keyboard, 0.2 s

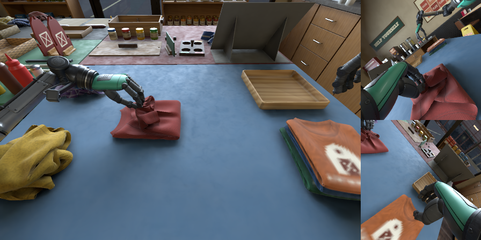R 369 191 266, 1 100 0, -33 0 95, 35, tips 15 22 124, 21 72 125, 4 72 125, -13 73 121, -28 74 109. L -139 315 376, 53 85 -2, -85 53 1, 0, tips 16 -43 122, 21 -57 125, 4 -56 124, -13 -53 122, -27 -54 109. Base. Head 0 30. Camera 379, 0 71 70, 100 0 0

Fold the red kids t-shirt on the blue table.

L> a3 f6 j2
